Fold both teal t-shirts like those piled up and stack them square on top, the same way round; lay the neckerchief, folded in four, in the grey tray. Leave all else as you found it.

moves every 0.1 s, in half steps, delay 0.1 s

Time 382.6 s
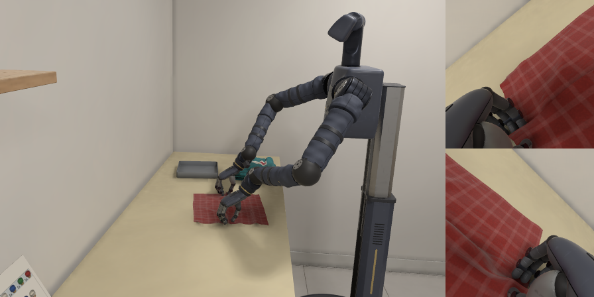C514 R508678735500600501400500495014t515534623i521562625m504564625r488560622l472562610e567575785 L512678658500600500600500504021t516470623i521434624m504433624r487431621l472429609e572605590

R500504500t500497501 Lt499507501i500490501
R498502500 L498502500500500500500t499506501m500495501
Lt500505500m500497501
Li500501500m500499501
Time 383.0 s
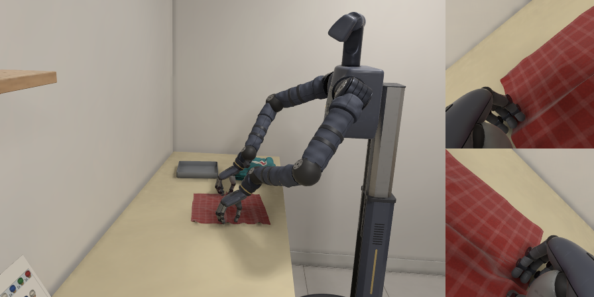C514 R508678735500600501400501495017t515531624i521563625m504564625r488560622l472562610e567575785 L511678658500600500600500504040t515479625i521422626m504425626r487427621l472425609e572605590

Li500505500
Lt500501500i500506500m500500501
Lt500498500m500501500
R498502500501500494500 L500502500499500494500
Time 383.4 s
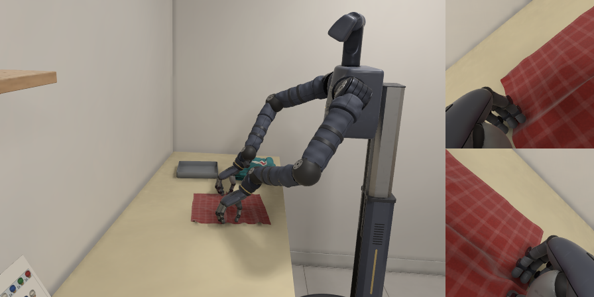C514 R508678735501600500400501495017t515531624i521563625m504564625r488560622l472562610e567575785 L511678658499600500600501504040t515481624i521427626m504425626r487427621l472425609e572605590

R498500500500500486500 L500502500500500488500m500502500
R498500500498500486500 L498502500500500490500t500499500m500502500
R498502500t500497500i500502500m500501500r500502500l500502500 L500504498499500494500t500499500m500502500
R500502500500500498500t500491501i500510501m500509501r500512500l500509500 L502504498
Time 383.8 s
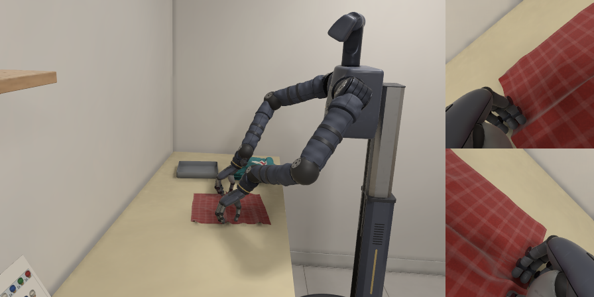C514 R508678735508600500400508495018t515531624i521564625m504564625r488560622l472562610e564572783 L511677658505600500600495504036t515479624i521428626m504427626r487427621l472425609e571604590

Ri500511501m500511501 Li500500499m500501500
Ri500511501m500511501r500509500l501509500
R500504500t500497500i500508500m500508500r500504500l500506500 Lt500505500i500494500m500494500r500494500l501495500
R502504500i500506500 L502504500m500493500
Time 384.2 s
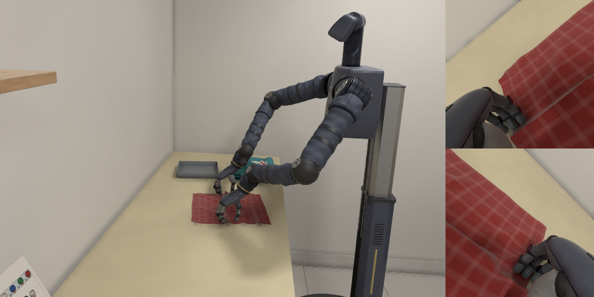C514 R508677735508600500400508495036t515522625i521573625m504574625r488572622l473572610e564572783 L512677658505600500600495504036t515479624i521428625m504428625r487427621l472425609e571604591

R506504501 Lm500492500
R508504501m500501501 L502504498t500502500i500496500m500494500
R506504501m500499501 L502504498i500496500l500499500
R506504501i500500501m500498501
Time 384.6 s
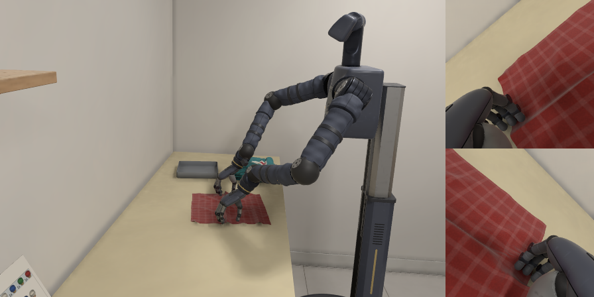C514 R509677735508600500400508495041t515521625i521577625m504577625r488573622l472575610e565572783 L512677658505600500600495504046t515483624i521423625m504420625r487422621l473420609e571604590

R506504501i500498501m500497501 Li500497501m500499501
hold
R504506503500500502500i500497500m499497500 L500504498500500502500m500500501
R504508501501500508500m499497500 L500506498499500504500m500501501
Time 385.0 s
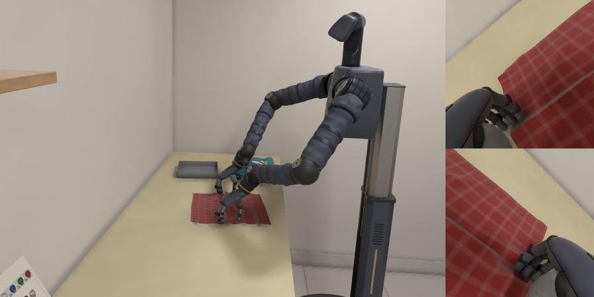C514 R510677735508600500400508495039t515521625i521575626m504575626r488573622l472575610e565572784 L512677658505600500600495504048t515484624i521422626m504420625r487422621l473420609e571604590

R504510501500500512500i500498500 L502508498499500506500
R502508500498500510500i501499500m500498500 L502508498499500504500
R502508502499500506500 L502508498500500502500i500499500m500501500
hold
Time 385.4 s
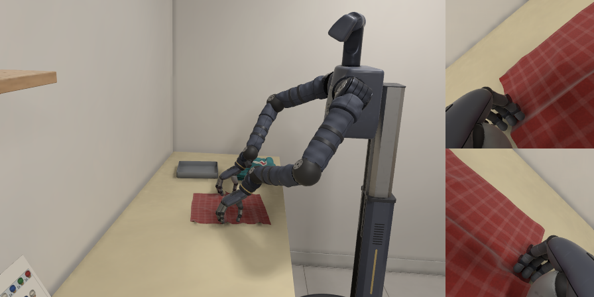C514 R510678735500600500400500495036t515521625i521572626m504572626r488573622l472575610e568576786 L512678658501600500600499504048t515484624i521421626m504421626r487422621l473420609e572605590

hold
R500506500 Li500500499
Rm500500499 Lm500501500
Rt500505500i500494500m500494500r500495500l500496500 Lt500495500i500505500m500505500r500505500l500506500
Rm500495500
Rt500505500i500493500m500495500r500495500l500496500 Lm500505500r500505500l500505500
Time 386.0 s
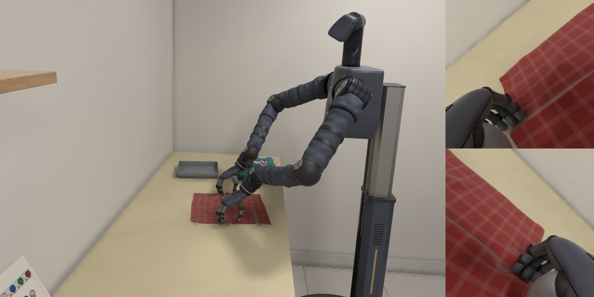C514 R510678735500600500400500495034t515522624i521571626m504571625r488572622l472574610e569576786 L512678658500600500600500504046t515483624i521422625m504423625r487423621l473421609e572605590

R500508502t500505500i500493500m500495500r500494500l500495500 L498508500t500496500i500505500m500505500r500505500l500505500
Rt500505500i500493500m500495500l500494500 Lt500496500i500505500m500505500r500505500l500505500
Rt500505500i500493500m500495500r500494500l500494500 L500508498t500496500i500505500m500505500r500505500l500505500
Rt500505500i500493500m500495500r500494500l500494500 Lt500495500i500505500m500505500r500505500l500505500
